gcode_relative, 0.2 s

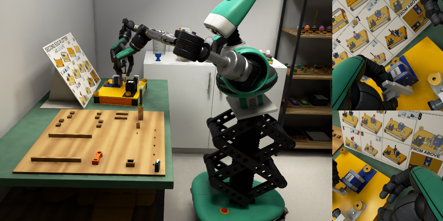R 635 -145 983, -40 58 -71, 92 26 -30, 13, tips 15 33 124, 24 61 125, 6 61 125, -10 40 66, -21 39 59. L 608 13 966, -1 4 -100, -99 12 1, 14, tips 14 -31 124, 24 -59 125, 6 -60 126, -10 -43 56, -22 -42 51. Base. Camera 447 1470 1378, -3 -92 -38, -100 2 3

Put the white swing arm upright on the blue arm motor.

T1 G91 G1 X0.0 Y0.0 Z0.0 A0.0 B0.0 C0.0 S12.6
T2 G91 G1 X0.0 Y0.0 Z0.0 A0.0 B0.0 C0.0 S16.5
T2 M100 (thumb) 0.4 3.9 0.7
T2 M100 (index) 0.0 -3.3 0.5
T2 M100 (middle) -0.1 -3.0 0.6
